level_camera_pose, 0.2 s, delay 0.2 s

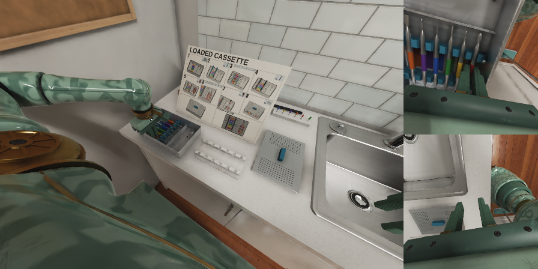R 357 295 45, 0 100 0, -41 0 -91, 30. L -201 440 362, 0 100 0, -53 -1 -85, 6. Base. Head 34 50. Camera 464, 0 77 64, 100 0 0
R589574261500600500459500409030 L450610341500600500447499415006 B500500500 E500500

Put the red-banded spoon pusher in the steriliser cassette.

L450610341500600499447499415021
